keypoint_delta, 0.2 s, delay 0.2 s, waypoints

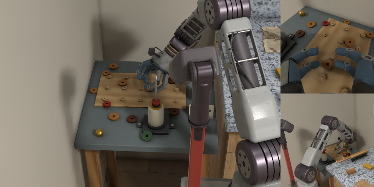R -9 1087 1360, -64 71 -30, -43 0 90, 38, tips 19 -27 131, 18 27 130, -18 27 130, -18 -28 130. Camera 1118, -1 64 77, 100 2 0

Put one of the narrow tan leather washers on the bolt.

R500513500498500505502500495t500505499i500496500m500497500r500503500
